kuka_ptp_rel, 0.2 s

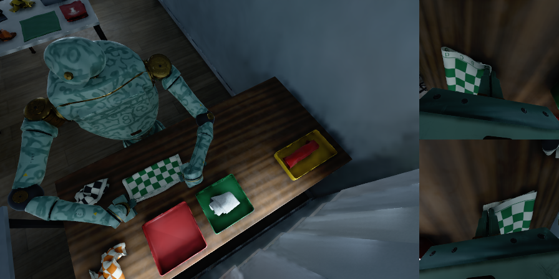R joints 94 33 -109 85 -97 87 109, 473 -161 22, -34 14 -93, -94 -6 33, 2. L joints 62 22 -55 80 121 -134 6, 484 124 25, -34 -15 -93, 94 -6 -33, 2. Torso joints 256. Base. Camera 763 118 1005, -37 21 -91, 50 87 0

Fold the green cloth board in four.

R: GRIP(3.5)
L: GRIP(3.0)
